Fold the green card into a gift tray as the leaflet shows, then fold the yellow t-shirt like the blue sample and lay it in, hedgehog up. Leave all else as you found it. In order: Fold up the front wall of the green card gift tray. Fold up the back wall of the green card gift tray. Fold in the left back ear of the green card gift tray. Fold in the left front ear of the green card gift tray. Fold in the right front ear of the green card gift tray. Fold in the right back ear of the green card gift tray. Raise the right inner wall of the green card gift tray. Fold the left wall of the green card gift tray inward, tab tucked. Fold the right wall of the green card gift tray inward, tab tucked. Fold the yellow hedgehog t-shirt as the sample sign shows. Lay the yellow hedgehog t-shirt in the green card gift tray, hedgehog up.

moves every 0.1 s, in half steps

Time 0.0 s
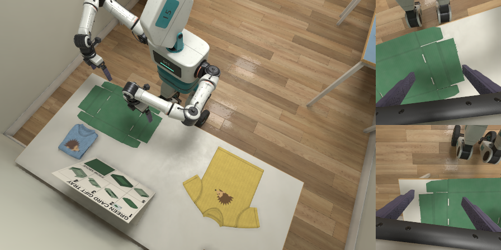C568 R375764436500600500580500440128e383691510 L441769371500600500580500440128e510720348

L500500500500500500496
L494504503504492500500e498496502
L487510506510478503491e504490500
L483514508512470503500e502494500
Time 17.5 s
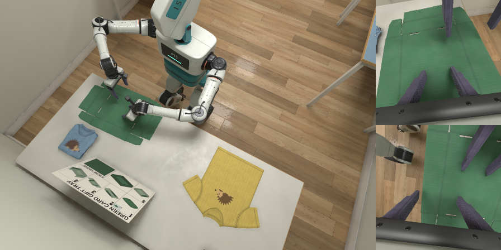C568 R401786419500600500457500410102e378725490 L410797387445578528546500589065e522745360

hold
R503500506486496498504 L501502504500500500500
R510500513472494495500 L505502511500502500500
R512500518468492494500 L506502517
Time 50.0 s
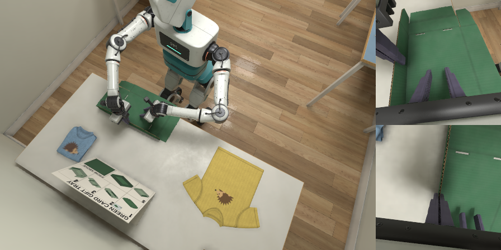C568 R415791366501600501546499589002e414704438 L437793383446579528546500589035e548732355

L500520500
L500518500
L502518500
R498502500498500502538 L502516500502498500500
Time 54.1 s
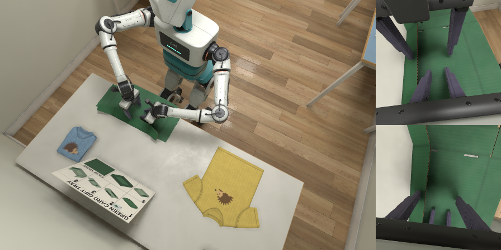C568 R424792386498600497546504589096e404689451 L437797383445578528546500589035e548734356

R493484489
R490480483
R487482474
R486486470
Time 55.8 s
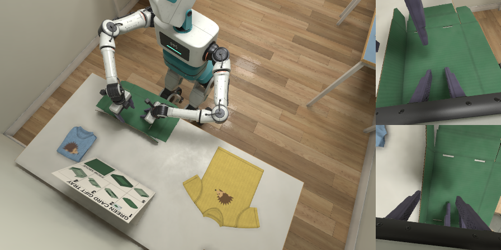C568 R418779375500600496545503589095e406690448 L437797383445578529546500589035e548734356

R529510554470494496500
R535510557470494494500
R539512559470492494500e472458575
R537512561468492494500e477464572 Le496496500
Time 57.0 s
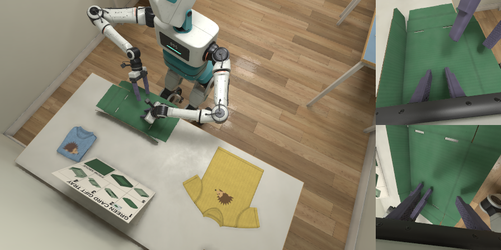C568 R439783408513578439535554577095e376715499 L437797383445578529546500589035e548733356

R510504519488498499500e499540540
hold
R502502498
hold
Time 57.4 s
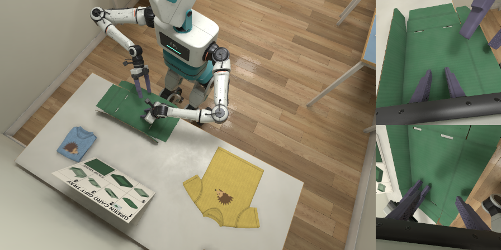C568 R440783411514575435535558574095e376720504 L437797383445578528546500589035e548733356

R498500498
R497496494
R495492489e500504498
R495484491e500504502
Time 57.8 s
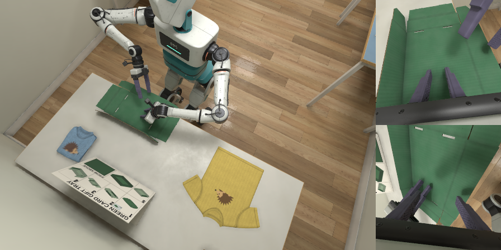C568 R440782410514575435535557574095e376721504 L437797383445579528546500589035e548733356

R496478498e499498506
R498476498
R499474496
R497474494
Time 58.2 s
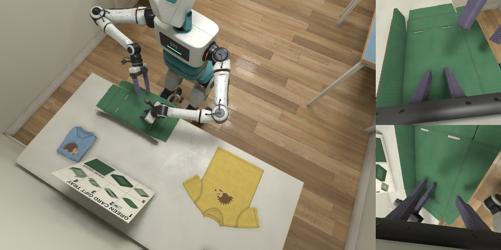C568 R439777409514575435535557574095e376719504 L437797383445579528546500589035e548733356

R497474492
R495474489
R495474489
R494476487
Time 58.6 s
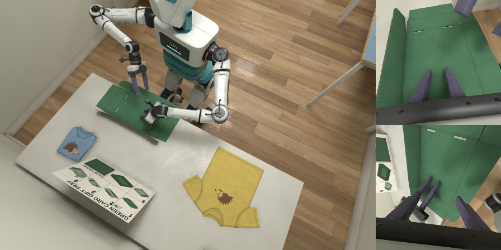C568 R438771407514575435535557574095e376716504 L437797383445579528546500589035e548733356

R494478487
R492480487
R490484485
R490488481
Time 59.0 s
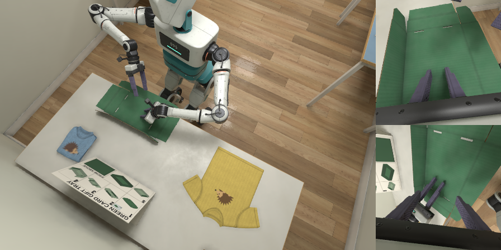C568 R437767404514575435535557574095e376714503 L437797383445579528546500589035e548733356

R489490476e499488492
R487492474
R487496476
R487498474
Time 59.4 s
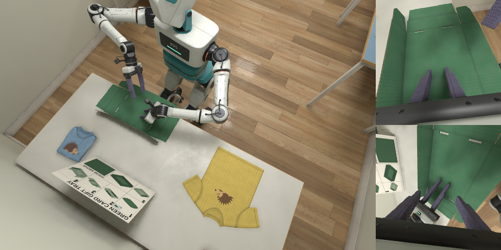C568 R434765399514575435535557574095e376712500 L437797383445579528546500589035e548733356

R487502474
R487506476
R487510478
R490512481
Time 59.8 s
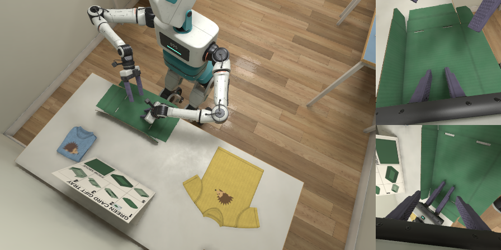C568 R432766394514575436535557574095e376713497 L437797383445579528546500589035e548733356

R492510485
R495506491
hold
hold
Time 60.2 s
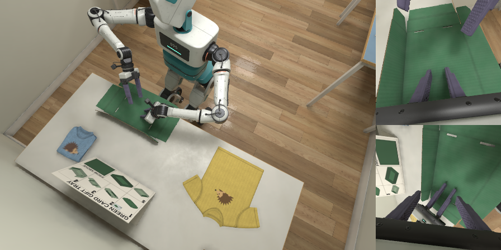C568 R431767392514575435535557574095e376714496 L437797383445579528546500589035e548733356

R501504504500498498505
R509518523495496493500
R520534547489492491510e496524562
R525540558487490488500
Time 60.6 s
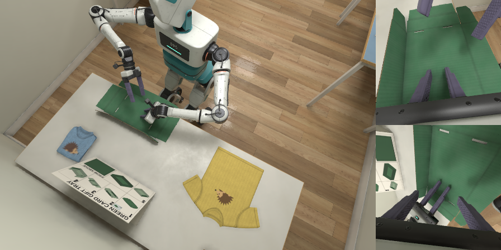C568 R434772399520571432535559573105e376717503 L437797383445579528546500589035e548733356

R527540560488488486505
R527542560488488486500
R527540558488490486505
R527540560490490487500
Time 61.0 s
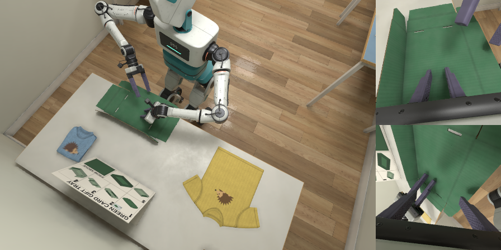C568 R439781412533561428535563569115e378724521 L437797383445578528546500589035e548733356

R523540555489490489500
R514540532493494493500
R505540509
R500540496
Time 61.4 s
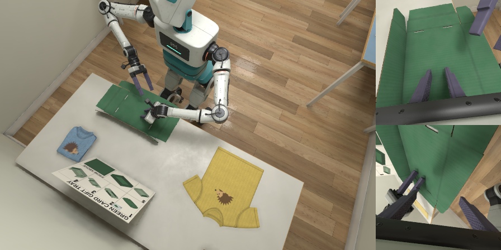C568 R442789418538557427535564568115e381727529 L437797383445578528546500589035e548733356

R495536491
R488526480
R487518474
R490510481
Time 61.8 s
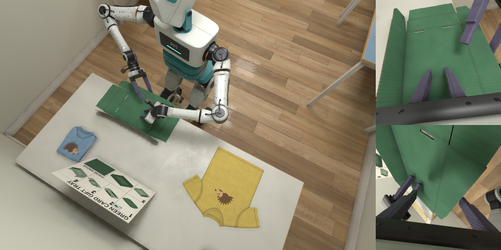C568 R440795414538557427535564568115e380730525 L437797383445578528546500589035e548733356

hold
hold
hold
R497496496
R495492491
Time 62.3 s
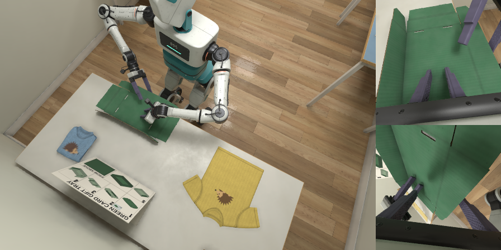C568 R440794413538557427535564568115e380730524 L437797383445579528546500589035e548733356

R495486491
R497478496
R499474496
R497472494
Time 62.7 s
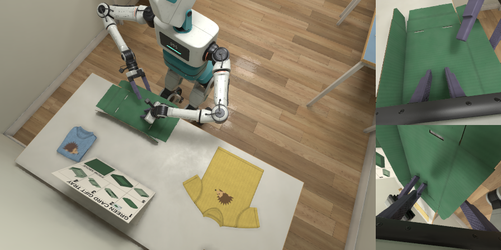C568 R439790412538557427535564568116e379728524 L437797383445578528546500589035e548733356

R497470492 L502512500
R497470490
R495468489
R496468487
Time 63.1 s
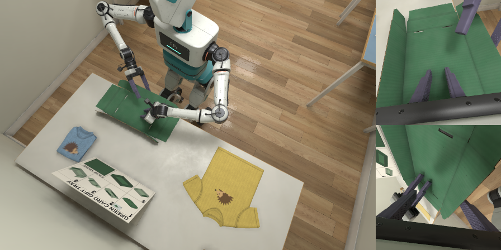C568 R438785411538557427535564569116e379726524 L437796383445578528546500589035e548733356

R494468485
R494470483
R492474483e495480489
R490476481e496482487
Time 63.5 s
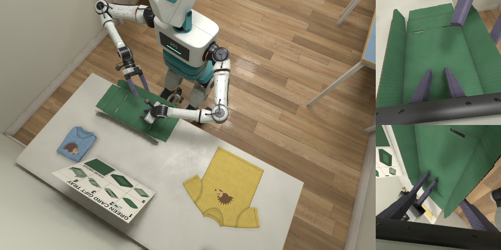C568 R437779408538557427535564568116e378723522 L437796383445578528546500589035e548733356

R491482479
R489484474
R487486472
R486488470
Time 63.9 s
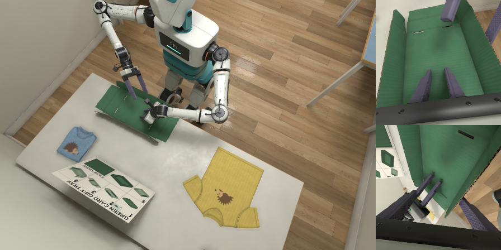C568 R435777404538558428535563569116e377721519 L436796383445578528545500589035e548733356

R484492468
R484496468
R485500472
R485506474
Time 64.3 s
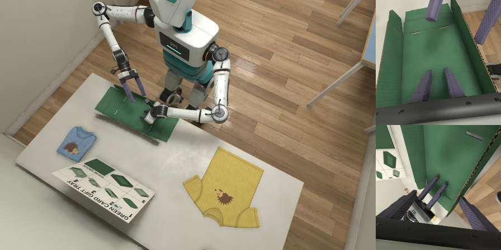C568 R432776399538558428535563569116e377721515 L437797383445579528545501589035e548733356

R485510476
R486514480
R490512487
hold
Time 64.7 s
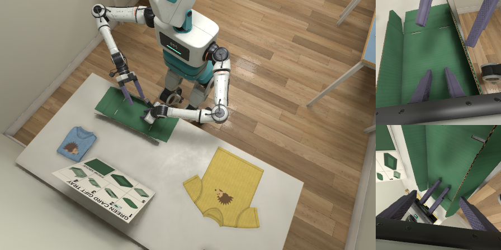C568 R431778395538557428536563569115e376721512 L437797383445579528545501589035e548733356

hold
hold
R493508491
R492512487
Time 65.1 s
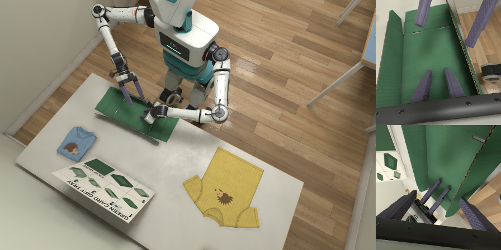C568 R430778395538557427536563569115e376722511 L437797383445579528545501589035e548733356

R490514487
R492514487
R491514489
R493512491
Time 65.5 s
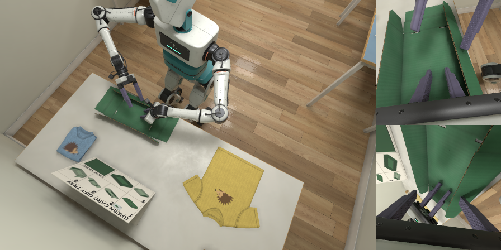C568 R429780393538557427536563569115e376722509 L437797383445579528545501589035e548733356

hold
hold
hold
hold
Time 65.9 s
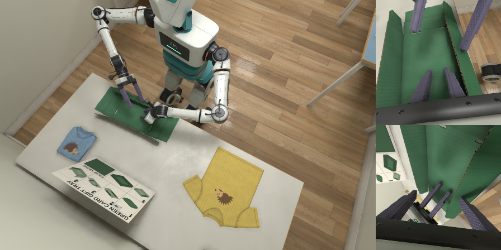C568 R429780392538557428536563569115e376722509 L437797383445579528545501589035e548733356

R501498506
R506488519
R510486530
R512490534e504494531
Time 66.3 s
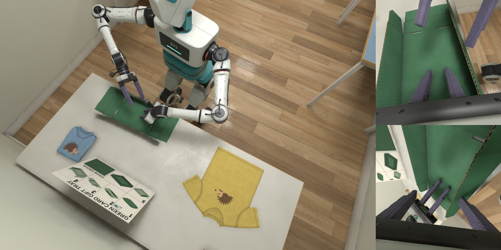C568 R431777396538557427535564568115e376722512 L437797383445578528545501589035e548733356

R516498536e504494531
R513504540502500500478
R498506550514502504500
R479506558523506507460
